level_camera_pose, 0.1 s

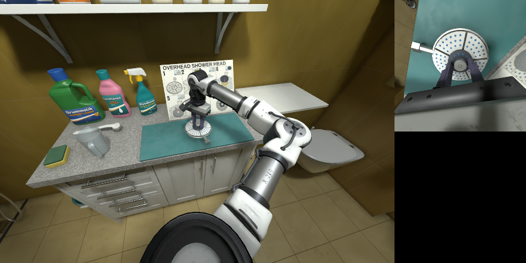R 4 439 514, 1 100 0, -82 1 57, 36. Camera 500, 0 70 72, 100 0 0
R501610378501600500418501557036

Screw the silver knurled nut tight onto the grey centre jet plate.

R501610378501600499400501510036
